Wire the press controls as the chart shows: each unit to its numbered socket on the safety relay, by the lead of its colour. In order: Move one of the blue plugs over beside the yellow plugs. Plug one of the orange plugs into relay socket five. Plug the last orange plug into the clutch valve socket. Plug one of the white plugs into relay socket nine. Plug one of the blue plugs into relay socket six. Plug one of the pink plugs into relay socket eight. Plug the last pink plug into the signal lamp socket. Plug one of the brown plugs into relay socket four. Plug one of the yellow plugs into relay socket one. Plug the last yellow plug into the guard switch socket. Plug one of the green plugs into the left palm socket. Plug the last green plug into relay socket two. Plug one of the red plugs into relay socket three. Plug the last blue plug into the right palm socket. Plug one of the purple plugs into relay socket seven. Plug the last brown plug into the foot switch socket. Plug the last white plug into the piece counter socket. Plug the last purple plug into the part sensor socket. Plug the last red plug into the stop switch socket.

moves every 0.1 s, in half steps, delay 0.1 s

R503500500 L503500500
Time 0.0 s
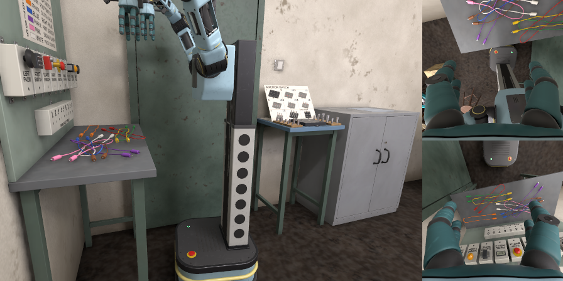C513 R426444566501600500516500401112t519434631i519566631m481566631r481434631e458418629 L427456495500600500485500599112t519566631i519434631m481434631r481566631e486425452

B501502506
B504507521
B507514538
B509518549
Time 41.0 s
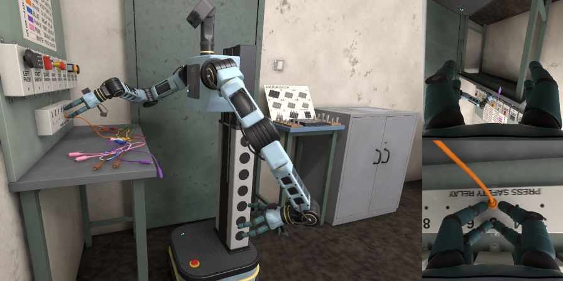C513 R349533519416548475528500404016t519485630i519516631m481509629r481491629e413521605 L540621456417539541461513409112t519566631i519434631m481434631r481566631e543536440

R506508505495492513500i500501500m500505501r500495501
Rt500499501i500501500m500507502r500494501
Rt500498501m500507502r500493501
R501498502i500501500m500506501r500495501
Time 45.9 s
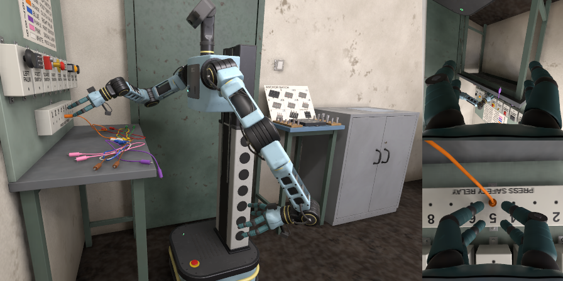C513 R354530521418551472532499405026t519479631i519521631m481521631r481479631e414521609 L540621456417539541461513409112t519566631i519434631m481434631r481566631e543536440

R574440526513500466500
R548460515508500480500
R520482508
R505496504502500496500
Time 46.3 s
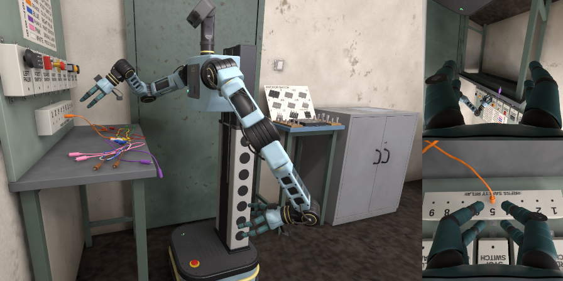C513 R367521525431568476533500405026t519479631i519521631m481521631r481479631e411515608 L540621456417539541461513409112t519566631i519434631m481434631r481566631e543536441

hold
hold
R513506505502472496500
R526514509504442492500
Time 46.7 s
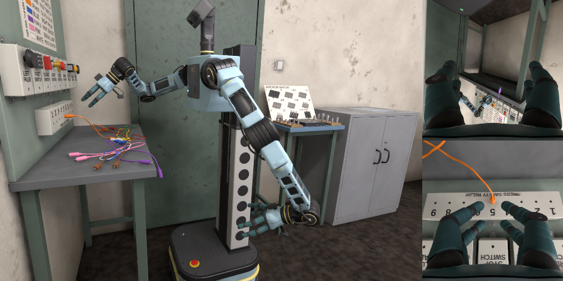C513 R367521525432569477533500405026t519479631i519521631m481521631r481479631e411514608 L540621456417539541461513409112t519566631i519434631m481434631r481566631e543536441

R535520515507422490500
R536522516507416490500
R535524515507414490500m500499500
R531528512509414491500
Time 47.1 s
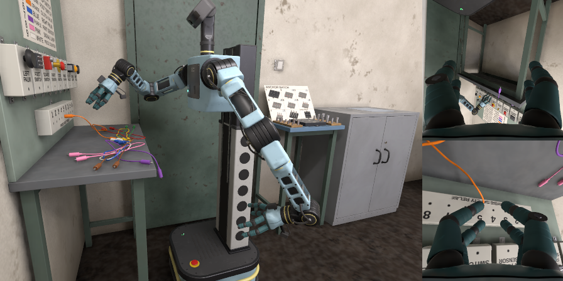C513 R372524526449574456567501426026t519479631i519521631m481522631r481479631e415513619 L540621456417539541461513409112t519566631i519434631m481434631r481566631e543536441

R529536514510416493500
R529542516509416496500
R530544518510414498500
R532542517512414499500
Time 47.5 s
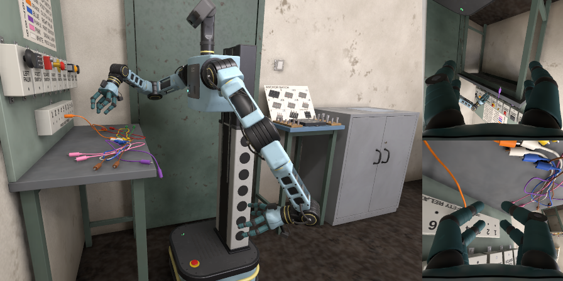C513 R378531528480579442595501469026t519479631i519521631m481521631r481479631e418512626 L540621456417539541461513409112t519566631i519434631m481434631r481566631e543536441

R530542515513416501500
R530548511513418501500
R527568510510434500500
R523584508507454500500
